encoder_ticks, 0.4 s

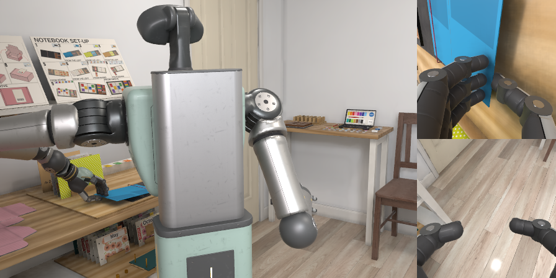R joints -36 1 36 125 -18 -32 116, 386 -500 729, 78 -35 -53, -41 -91 0, 48, tips 0 -34 129, 23 103 129, 0 32 131, -23 100 131. L joints 63 83 -83 125 -31 1 70, 481 227 835, 41 -60 -69, -40 56 -72, 1, tips 0 12 147, 23 -7 146, 0 -7 146, -23 -7 147. Torso joints 640. Base. Camera -1006 245 1300, 94 -28 -19, -29 -96 -3
1634,2062,2458,3471,1839,1685,3368,48,0,-34,129,23,103,129,0,32,131,-23,100,131,2768,2993,1102,3474,1693,2062,2846,1,0,12,147,23,-7,146,0,-7,146,-23,-7,147,640,0,0,2048

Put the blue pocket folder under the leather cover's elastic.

1634,2061,2458,3471,1839,1686,3368,48,0,-34,129,23,103,129,0,32,130,-23,103,128,2834,2925,1136,3472,1497,2016,2933,3,0,13,147,23,-8,146,0,-8,146,-23,-9,146,640,0,0,2048
